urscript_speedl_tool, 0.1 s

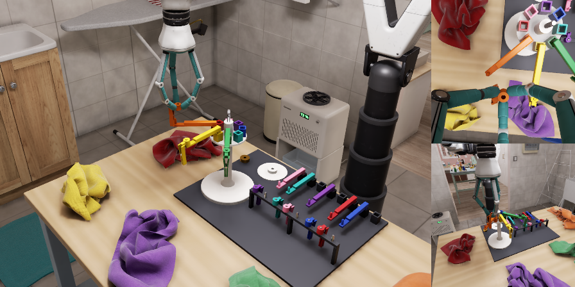R -93 516 986, -3 100 0, 29 0 -96, 12, tips 0 -12 199, 11 6 198, -11 6 199. Base. Camera 803, 0 54 84, 100 0 0

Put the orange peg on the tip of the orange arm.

speedl(in_tool([0.013, -0.077, 0.039, 0.03, -0.01, -0.23]), a=5)
rq_move(255)
set_thumb([0.000, 0.000, 0.000])
set_index([0.000, 0.000, 0.000])
set_middle([0.000, 0.000, 0.000])
set_base([0.000, 0.000, 0.00])
